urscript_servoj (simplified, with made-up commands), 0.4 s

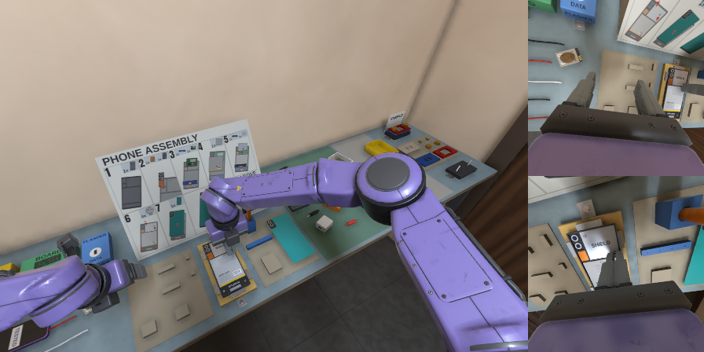R joints 100 10 60 77 85 77 26, 532 -15 836, 0 0 -100, 24 -97 0, 4. L joints 141 55 26 136 47 57 85, 456 224 909, 49 -3 -87, 22 -96 15, 70. Torso joints 726. Base. Camera 132 -19 1450, 73 -17 -66, -22 -97 0
right: servoj([1.7412, 0.1727, 1.0485, 1.3511, 1.4840, 1.3419, 0.4463])
right: rq_move(244)
left: servoj([2.4618, 0.9525, 0.4537, 2.3821, 0.8248, 0.9940, 1.4802])
left: rq_move(66)
set_torso([0.726])
set_base([0.000, 0.000, 0.0000])

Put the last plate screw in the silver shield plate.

right: servoj([1.7349, 0.1707, 1.0468, 1.3474, 1.4819, 1.3372, 0.4480])
right: rq_move(238)
set_base([0.000, 0.000, -0.0001])
